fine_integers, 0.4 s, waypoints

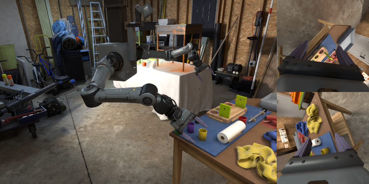R 619 -497 154, 73 17 -66, -51 -49 -71, 78. L 640 301 195, 58 5 -81, 80 14 59, 94. Base. Camera 630 -1218 613, -35 87 -35, 93 36 -4
61880,-49711,15355,-21634,11463,-8380,7766,64042,30101,19517,17146,20044,6137,9400,0,0,0

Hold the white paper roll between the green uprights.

67265,-41521,13767,-18598,15144,-5066,7766,64023,30118,19540,17147,20040,6129,9400,1,0,-1
